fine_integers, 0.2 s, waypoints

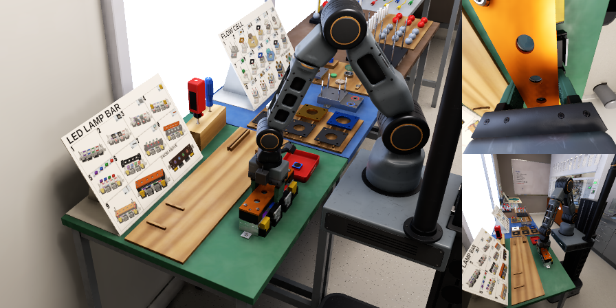R 357 138 64, 0 0 -100, -100 0 0, 56. Base. Camera -155 1264 1029, 40 -72 -56, -87 -48 0
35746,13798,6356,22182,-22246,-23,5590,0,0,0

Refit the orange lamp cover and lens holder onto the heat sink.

35747,13808,6051,22186,-22241,-30,4588,17,1,0
